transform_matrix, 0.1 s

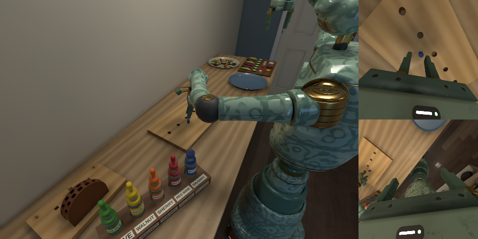R 310 -303 461, 0 0 -100, -56 -83 0, 110. L 545 160 93, 17 13 -98, 60 -80 -1, 33. Base. Camera 131 814 653, 47 -64 -61, -82 -58 -2
right matrix: 0.829 -0.560 0.001 0.310 -0.560 -0.828 0.002 -0.303 0.000 -0.002 -1.000 0.461; gripper: 0.110
left matrix: 0.785 0.596 0.166 0.545 0.581 -0.803 0.134 0.160 0.213 -0.008 -0.977 0.093; gripper: 0.033
base: 0.000 0.000 0.000

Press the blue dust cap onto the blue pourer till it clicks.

right matrix: 0.828 -0.560 0.001 0.310 -0.560 -0.828 0.002 -0.302 -0.001 -0.003 -1.000 0.461
left matrix: 0.787 0.592 0.172 0.550 0.577 -0.806 0.133 0.150 0.217 -0.005 -0.976 0.083
